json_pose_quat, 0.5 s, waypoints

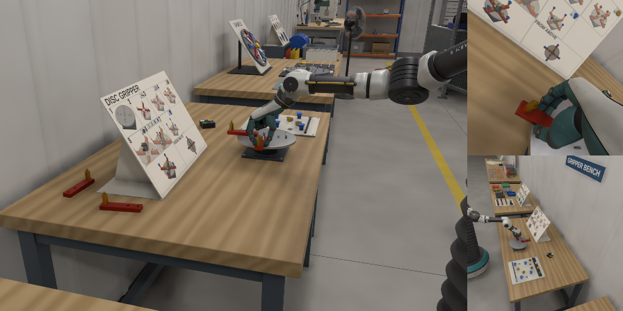R 436 -694 893, 2 0 -100, 93 -36 2, 21, tips 15 28 124, 24 63 126, 6 64 125, -10 43 56, -22 42 51. Base. Camera 629 536 1327, -8 -93 -36, -100 8 1
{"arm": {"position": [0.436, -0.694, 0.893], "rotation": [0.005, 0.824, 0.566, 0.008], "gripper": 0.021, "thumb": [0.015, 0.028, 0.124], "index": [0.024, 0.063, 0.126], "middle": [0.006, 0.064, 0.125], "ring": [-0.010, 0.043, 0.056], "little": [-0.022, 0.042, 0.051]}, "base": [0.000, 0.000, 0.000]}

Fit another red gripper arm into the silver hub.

{"arm": {"position": [0.436, -0.694, 0.940], "rotation": [0.004, 0.868, 0.496, 0.007], "gripper": 0.037, "thumb": [0.015, 0.021, 0.124], "index": [0.024, 0.073, 0.126], "middle": [0.006, 0.072, 0.125], "ring": [-0.010, 0.041, 0.064], "little": [-0.021, 0.039, 0.058]}}
